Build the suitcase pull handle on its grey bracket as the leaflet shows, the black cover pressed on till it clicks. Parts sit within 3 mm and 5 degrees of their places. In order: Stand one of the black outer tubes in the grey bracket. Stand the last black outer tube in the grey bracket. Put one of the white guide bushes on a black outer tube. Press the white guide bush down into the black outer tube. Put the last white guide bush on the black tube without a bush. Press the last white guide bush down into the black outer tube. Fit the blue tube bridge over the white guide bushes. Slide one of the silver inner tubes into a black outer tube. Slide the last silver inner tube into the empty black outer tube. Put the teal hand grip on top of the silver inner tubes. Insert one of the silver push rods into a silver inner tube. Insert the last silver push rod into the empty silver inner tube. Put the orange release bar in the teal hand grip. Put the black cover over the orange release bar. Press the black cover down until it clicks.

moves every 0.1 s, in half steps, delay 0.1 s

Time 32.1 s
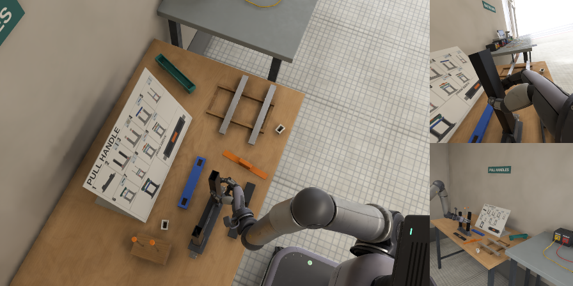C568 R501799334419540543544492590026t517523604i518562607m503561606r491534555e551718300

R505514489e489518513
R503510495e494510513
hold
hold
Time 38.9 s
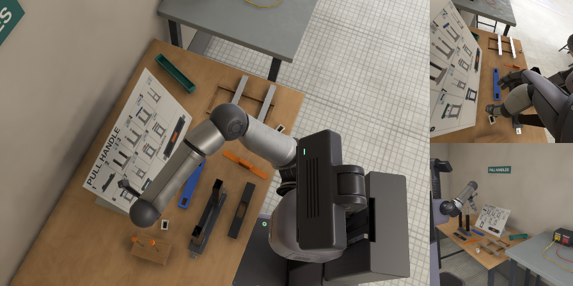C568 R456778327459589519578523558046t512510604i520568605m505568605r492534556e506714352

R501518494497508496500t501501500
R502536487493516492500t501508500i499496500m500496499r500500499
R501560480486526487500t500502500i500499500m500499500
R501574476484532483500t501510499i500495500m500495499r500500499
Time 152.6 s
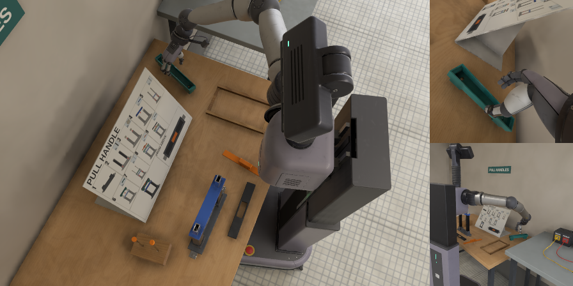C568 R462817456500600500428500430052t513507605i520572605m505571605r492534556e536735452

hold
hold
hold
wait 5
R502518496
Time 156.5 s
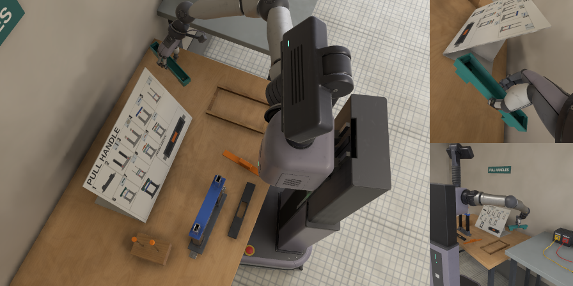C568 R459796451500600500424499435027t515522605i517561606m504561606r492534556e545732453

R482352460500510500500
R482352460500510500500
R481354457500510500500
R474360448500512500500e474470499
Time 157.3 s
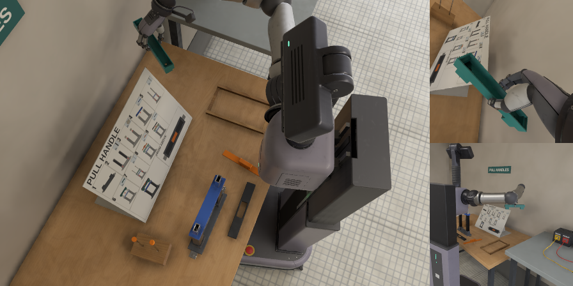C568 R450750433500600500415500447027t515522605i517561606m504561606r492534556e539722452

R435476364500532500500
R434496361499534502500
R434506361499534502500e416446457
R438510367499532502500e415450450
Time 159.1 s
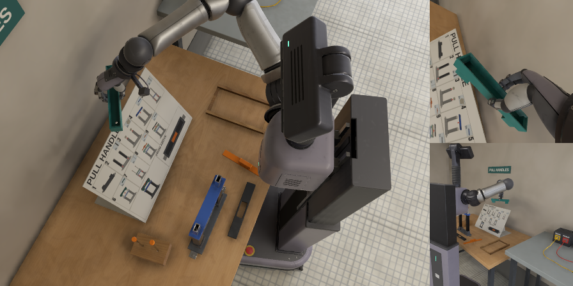C568 R428748387499600500402499483027t515522605i517561606m504561606r492534556e514703434

B485524483
B481531479
B478537475
B475543471
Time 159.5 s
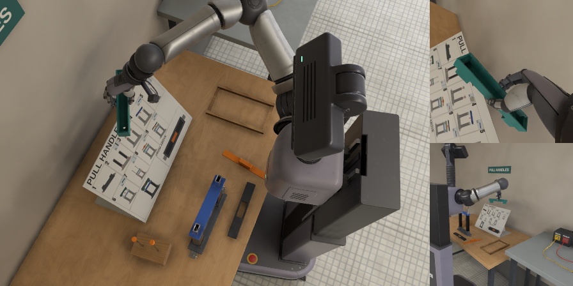C568 R437748382499600500401499488027t515522605i517561606m504561606r492534556e525703424

B472548468
B468553465
B466557462
B465561459
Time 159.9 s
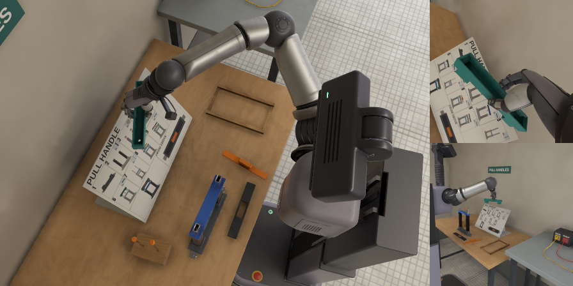C568 R451748371498600500400498498027t515522605i517561606m504561606r492534556e543703405

B464564457
B463565457
B462566456
B462565456
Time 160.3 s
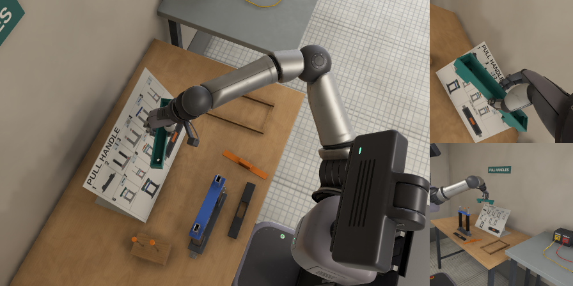C568 R467747355498600500401498510027t515522605i517561606m504561606r492534556e562703378

B463565456
B464563458
B465561460
B466557462
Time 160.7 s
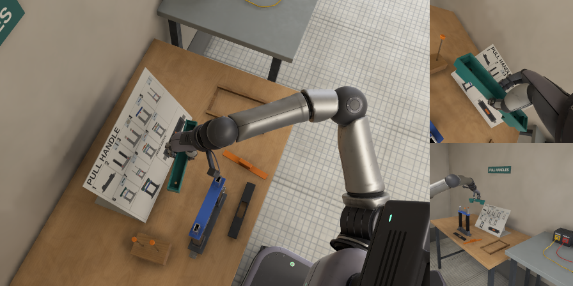C568 R480747339499600501403498522027t515522605i517561606m504561606r492534556e577703350

B469553464
B471549467
B474543471
B477537475
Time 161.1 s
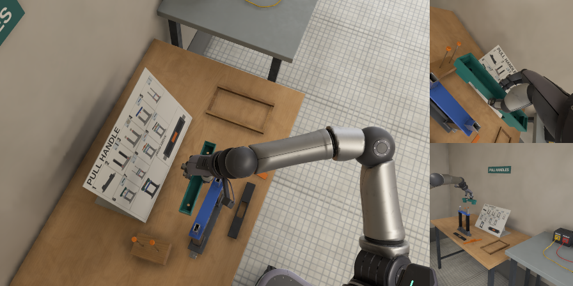C568 R490747324499600501405498532027t515522605i517561606m504561606r492534556e587703327

B482531479
B486525483
B490517488
B493510493
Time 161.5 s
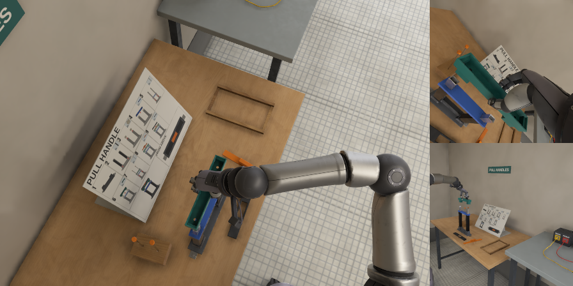C568 R494747317499600501407498536027t515522605i517561606m504561606r492534556e591703314

hold
hold
hold
hold
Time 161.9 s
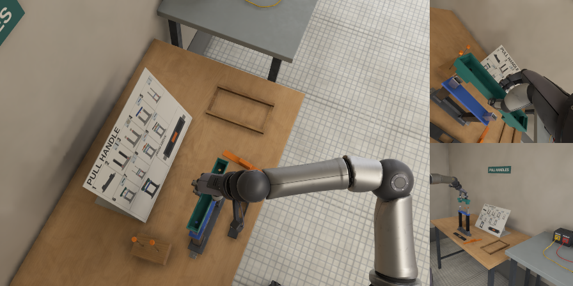C568 R494748316499600501407498537027t515522605i517561606m504561606r492534556e592703313

hold
R497516496
R497532496
R495542496
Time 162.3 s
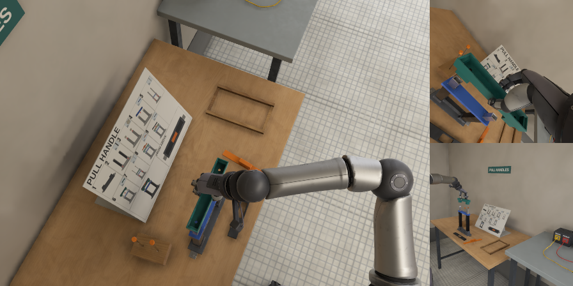C568 R494750316499600501407499537027t515522605i517561606m504561606r492534556e591704313

R495536496
R498524495
R499514497
hold
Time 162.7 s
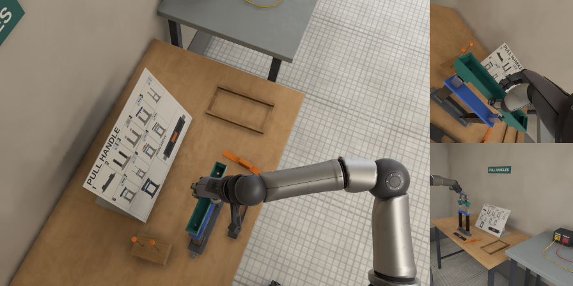C568 R494755316499600501407499537027t515522605i517561606m504561606r492534556e591705314

hold
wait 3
R501502498499500502500
R501508498
R501512498496500503500
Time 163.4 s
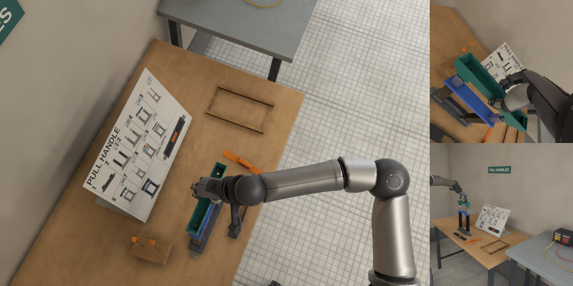C568 R494755316498600501407498537027t515522605i517561606m504561606r492534556e591705314

R501514498496500503500
R500514500496500503500
R502516501
R500516500499500502500
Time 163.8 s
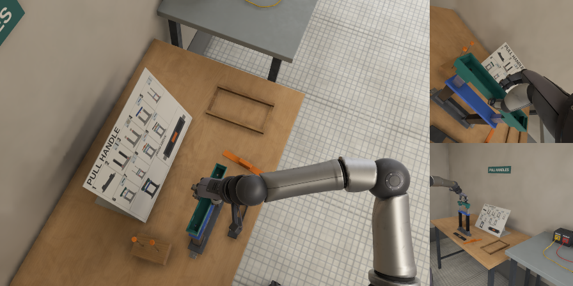C568 R494757316497600499407497537027t515522605i517561606m504561606r492534556e592706314

R501514498499500502500
R501514498
R501514498499500502500
R501516498
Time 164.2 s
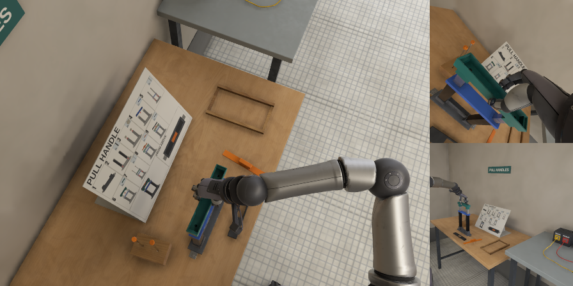C568 R494760316496600498407497537027t515522605i517561606m504561606r492534556e592707315

R501516498
R501514498
R498514499
R498514499
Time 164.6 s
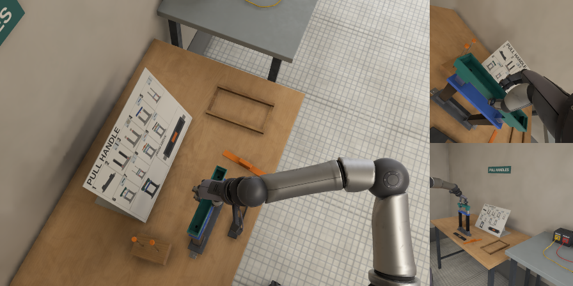C568 R494762316495600498407496537027t515522605i517561606m504561606r492534556e592708315

R498514499
R501512498
R501510498
hold
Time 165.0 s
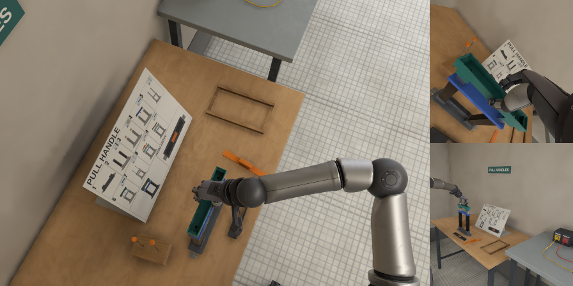C568 R494765316495600498407496537027t515522605i517561606m504561606r492534556e592709315

hold
Rt496492500i500507500m500509500
Rt495481499i500513500m500516500
Rt495479498i500517499m500516499
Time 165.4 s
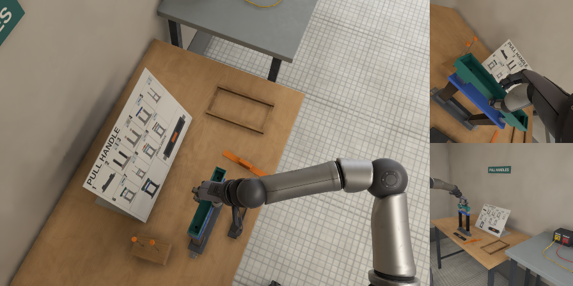C568 R494765316495600498407496537040t512516605i517567607m504568606r492534556e592709315

R498502499t497487498i500508499m500508499
Rt499498499i500498499m500498500
Rt500504501i500494500m500494501
Rt500505501i500495500m500494500
